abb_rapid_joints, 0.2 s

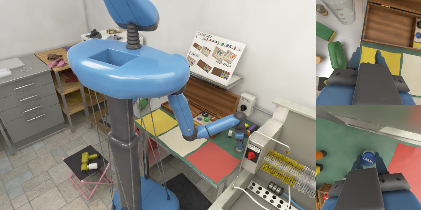R joints 48 11 100 -6 -101 32, 365 -563 899, 3 -20 -98, -99 -15 0, 39. L joints -13 -7 140 2 -99 -2, 442 129 1027, 54 -16 -83, -28 -96 0, 44. Torso joints 722. Base. Camera -844 -687 1949, 70 44 -56, 53 -85 0
T_ROB_R: MoveAbsJ [47.6,11.0,99.9,-6.4,-101.4,31.8], vmax, fine, tool0;
T_ROB_R: g_MoveTo 38.7;
T_ROB_L: MoveAbsJ [-12.8,-7.1,140.1,1.8,-98.9,-2.5], vmax, fine, tool0;
T_ROB_L: g_MoveTo 44.5;
Set_torso [721.9];
Set_base [0.0,0.0,0.0];

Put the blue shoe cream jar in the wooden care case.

T_ROB_R: MoveAbsJ [47.5,11.9,102.0,-6.5,-104.3,31.5], vmax, fine, tool0;
T_ROB_R: g_MoveTo 33.1;
Set_base [0.2,0.0,0.0];
